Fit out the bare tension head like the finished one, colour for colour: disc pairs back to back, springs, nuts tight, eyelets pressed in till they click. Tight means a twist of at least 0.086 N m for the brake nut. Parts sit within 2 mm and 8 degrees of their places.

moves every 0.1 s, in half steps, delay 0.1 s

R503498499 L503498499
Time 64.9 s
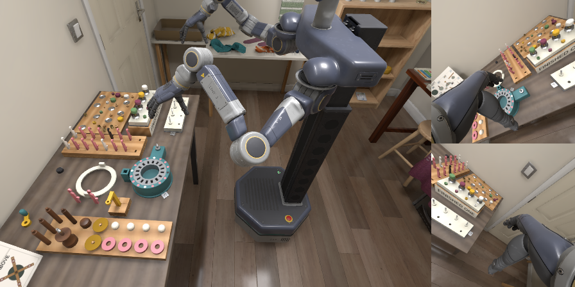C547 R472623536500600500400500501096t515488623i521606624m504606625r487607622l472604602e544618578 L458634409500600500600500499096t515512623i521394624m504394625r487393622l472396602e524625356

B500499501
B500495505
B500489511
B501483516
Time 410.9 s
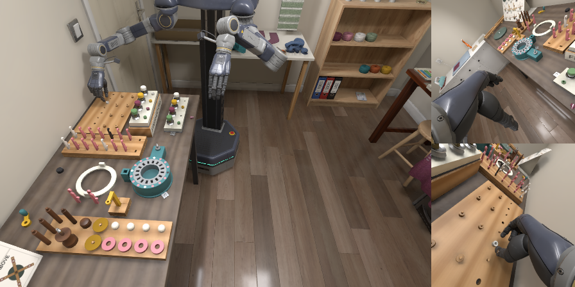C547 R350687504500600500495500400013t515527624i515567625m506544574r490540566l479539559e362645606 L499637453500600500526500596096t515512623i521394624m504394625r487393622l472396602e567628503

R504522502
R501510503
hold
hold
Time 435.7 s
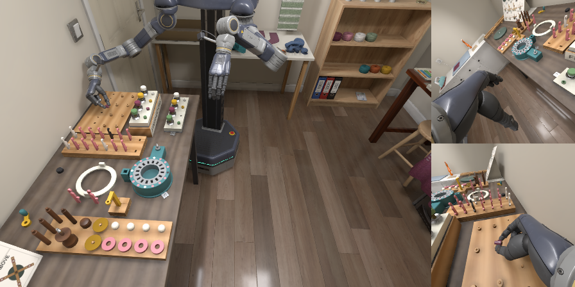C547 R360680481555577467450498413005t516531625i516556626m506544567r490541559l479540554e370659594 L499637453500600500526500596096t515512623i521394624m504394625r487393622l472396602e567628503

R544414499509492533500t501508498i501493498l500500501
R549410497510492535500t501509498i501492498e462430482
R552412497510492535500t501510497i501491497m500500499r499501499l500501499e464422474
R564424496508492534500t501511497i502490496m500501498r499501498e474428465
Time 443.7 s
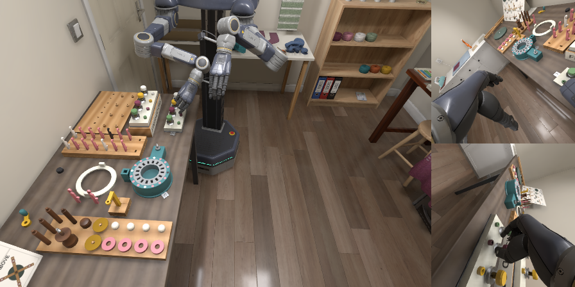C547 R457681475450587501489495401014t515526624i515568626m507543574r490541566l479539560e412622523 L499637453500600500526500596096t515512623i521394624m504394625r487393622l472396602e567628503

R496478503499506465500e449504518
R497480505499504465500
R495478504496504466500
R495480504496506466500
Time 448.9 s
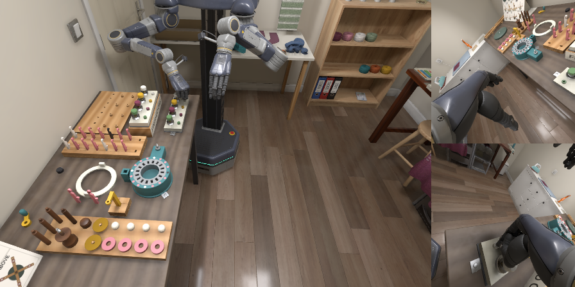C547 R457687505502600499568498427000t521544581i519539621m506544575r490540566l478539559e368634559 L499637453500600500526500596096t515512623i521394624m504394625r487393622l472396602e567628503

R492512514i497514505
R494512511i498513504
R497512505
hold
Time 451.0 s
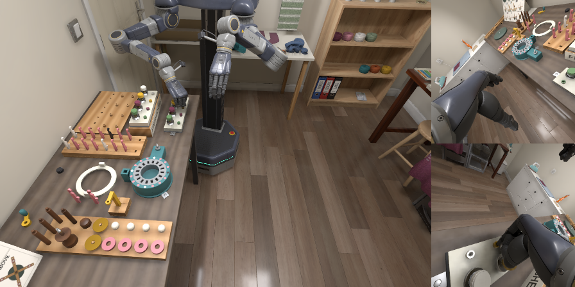C547 R456687489502600498568497427000t521543581i518541622m506544575r490540566l478539559e372632552 L499637454500600500526500596096t515512623i521394624m504394625r487393622l472396602e567628503

R495534509i498510503
R493524512i498511504
R492514514i498512504
R494512511i498511504
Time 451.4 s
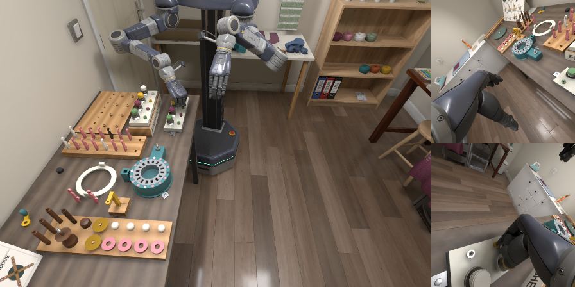C547 R456687490501600499568498427000t521543581i518543623m506544575r490540566l478539559e372631552 L499637453500600500526500596096t515512623i521394624m504394625r487393622l472396602e567628503

Ri499508503
Ri498509503
hold
R497512505i498510503
R496502507
R494490506
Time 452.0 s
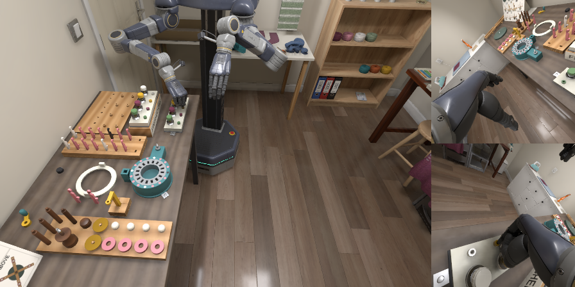C547 R455687490501600499568499427000t521544581i517547624m506544575r490540566l478539559e371631552 L499637453500600500526500596096t515512623i521394624m504394625r487393622l472396602e567628503

R497488494i499507502
R498490478i500498499
R497494460i501494498e514488478
R498496446i501494498
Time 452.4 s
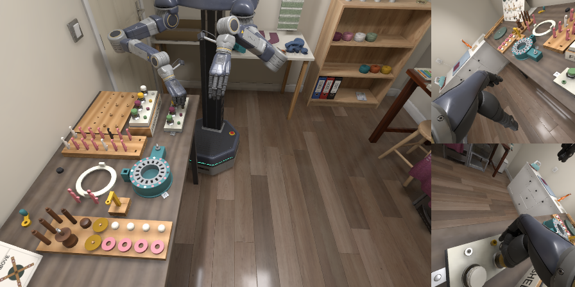C547 R455685488500600500568500427000t521544581i516554626m506544575r490540566l478539559e372630552 L499637453500600500526500596096t515512623i521394624m504394625r487393622l472396602e567628503

R497500443i501496499
R497506451i501496499
R499512472i500498500
R502516492i500501500
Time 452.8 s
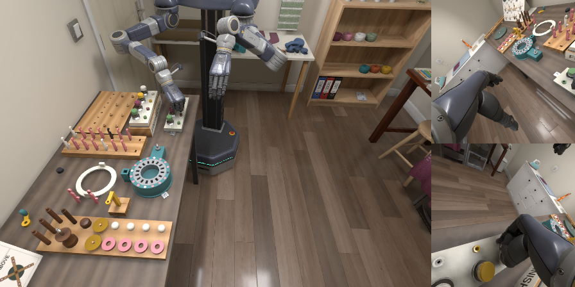C547 R454685476500600500568500427000t521544581i518547624m506544575r490540566l478539559e377630546 L499637453500600500526500596096t515512623i521394624m504394625r487393622l472396602e567628503

R503524499
R503532499i500502501
R501534503i499506502
R500536504
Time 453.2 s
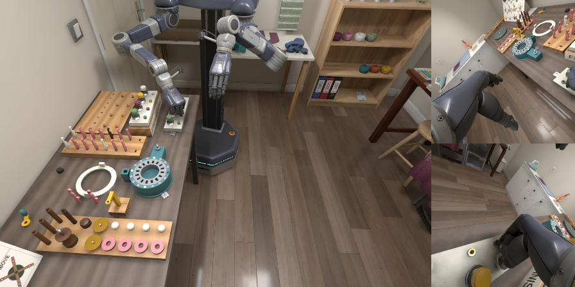C547 R455687474501600498568498427000t521543581i518541622m506544575r490540566l478539559e378632545 L499637454500600500526500596096t515512623i521394624m504394625r487393622l472396602e567628503

Ri498510504
R498532508i498512504
R496522511i497513505e500502500
R493510512i497514505e497496501
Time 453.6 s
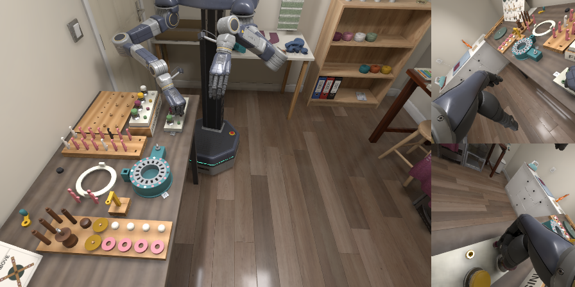C547 R455688473501600498568498427000t521543581i519539621m506544575r490540566l478539559e379632545 L499637453500600500526500596096t515512623i521394624m504394625r487393622l472396602e567628503

R493508512i497515505e496498503
Ri497514505
Ri497513504
R500512504i497514504
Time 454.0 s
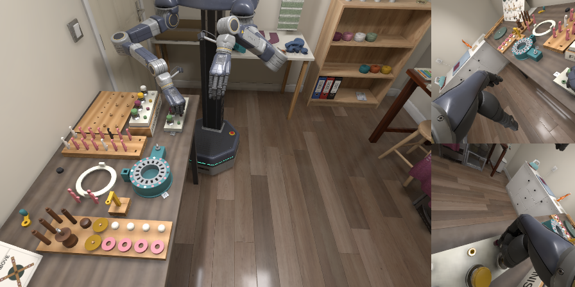C547 R455687474500600499568499427000t521544581i518545623m506544575r490540566l478539559e378631545 L499637453500600500526500596096t515512623i521394624m504394625r487393622l472396602e567628503

R500510504
R497500505i497515504
R497488505i497516504
R499484490i498510503
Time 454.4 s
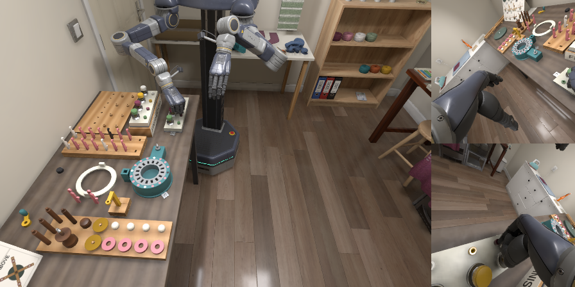C547 R454687475500600500568500427000t521544581i517548624m506544575r490540566l478539559e377630545 L499637453500600500526500596096t515512623i521394624m504394625r487393622l472396602e567628503

R499488477i500500501
R499494461i501491498
R497498448i502489497
R496502445i501493498e535502469
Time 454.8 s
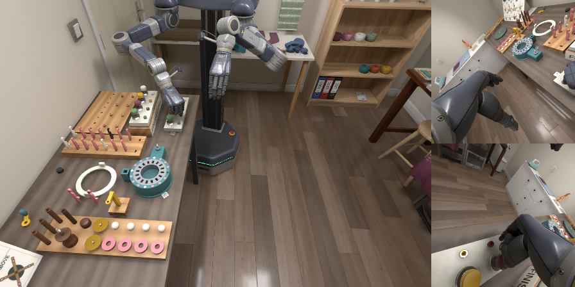C547 R454685469500600500568500427000t521544581i516555626m506544575r490540566l478539559e380630543 L499637453500600500526500596096t515512623i521394624m504394625r487393622l472396602e567628503

R496506452i500498500e531498473
R499510472i500499500
R500516491i500499500
R504522497
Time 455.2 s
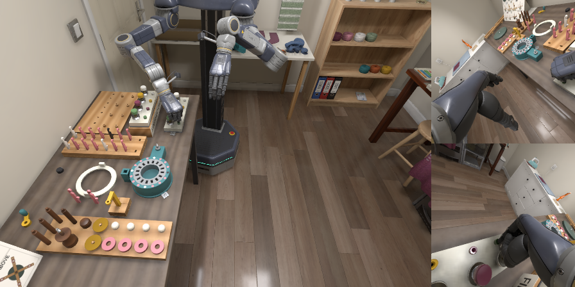C547 R453686459500600500568500427000t521544581i517549625m506544575r490540566l478539559e385630538 L499637453500600500526500596096t515512623i521394624m504394625r487393622l472396602e567628503

R503534499
R499536502
R499536506i499505502
hold
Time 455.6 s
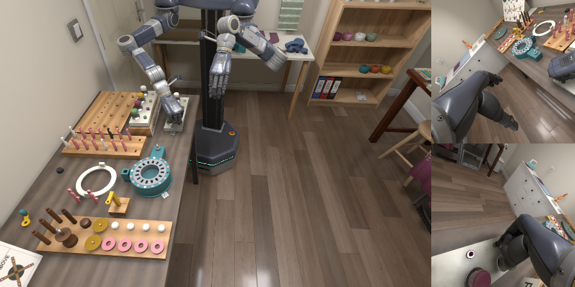C547 R454687457501600498568498427000t521544581i518541622m506544575r490540566l478539559e387632537 L499637454500600500526500596096t515512623i521394624m504394625r487393622l472396602e567628503

Ri498510504
R493524512i498511504
R492512514i498513504
R494512511i498513504
